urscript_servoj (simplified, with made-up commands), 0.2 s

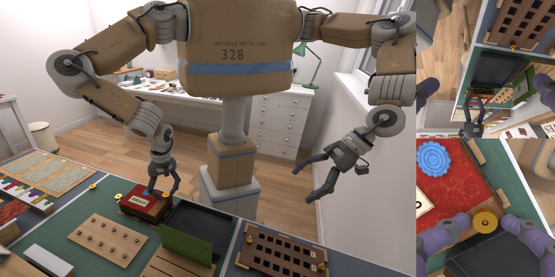R joints 51 57 -101 115 -55 -37 33, 206 -329 64, 1 0 -100, -28 96 0, 31, tips 0 -24 146, 0 23 147. L joints 88 9 -127 67 -27 37 -38, 413 35 196, -21 -53 -82, 93 -37 0, 95, tips 0 56 146, 0 -55 147. Torso joints 670. Base. Camera 735 -343 560, -84 26 -48, 29 96 1
right: servoj([0.8939, 0.9909, -1.7696, 2.0147, -0.9563, -0.6499, 0.5702])
right: rq_move(193)
right: set_thumb([0.000, -0.024, 0.146])
right: set_index([0.000, 0.023, 0.147])
left: servoj([1.5414, 0.1578, -2.2142, 1.1659, -0.4664, 0.6384, -0.6631])
left: rq_move(64)
left: set_thumb([0.000, 0.056, 0.146])
left: set_index([0.000, -0.055, 0.147])
set_torso([0.670])
set_base([0.000, 0.000, 0.0000])

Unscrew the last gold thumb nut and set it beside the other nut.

right: servoj([0.8543, 0.9912, -1.7133, 2.0082, -0.9841, -0.6569, 1.0510])
right: set_thumb([0.000, -0.023, 0.146])
left: servoj([1.5405, 0.1575, -2.2143, 1.1649, -0.4659, 0.6389, -0.6633])
left: rq_move(63)
left: set_index([0.000, -0.056, 0.147])
set_base([0.000, 0.000, -0.0002])
